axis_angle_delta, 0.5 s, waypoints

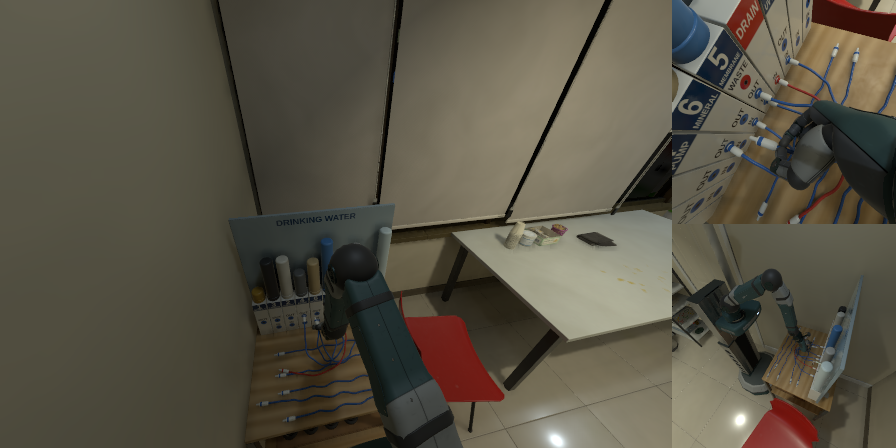R 572 130 921, 48 65 -59, 13 -71 -69, 0, tips 18 35 107, 19 50 108, 7 45 63. Camera 28 156 1775, 83 -16 -54, -19 -98 0

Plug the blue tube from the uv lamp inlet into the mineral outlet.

position: 3.1 -0.2 -3.8; rotation: 0.32 0.38 -0.87 6.0; gripper: 0.0; thumb: 0.1 0.9 -0.5; index: 0.2 -0.9 -0.6; middle: 0.0 0.0 0.1
